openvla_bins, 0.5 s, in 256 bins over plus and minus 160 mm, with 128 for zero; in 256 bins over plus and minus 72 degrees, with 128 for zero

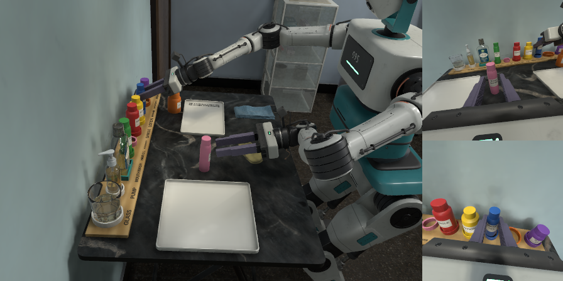R -264 -165 1308, -91 35 21, -3 -57 82, 31. L 27 21 1076, -98 15 9, -1 -57 82, 43. Base. Camera 710, 7 -82 -56

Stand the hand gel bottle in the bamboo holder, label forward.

123 125 129 127 129 129 44 128 129 128 128 128 128 86 128 128 128
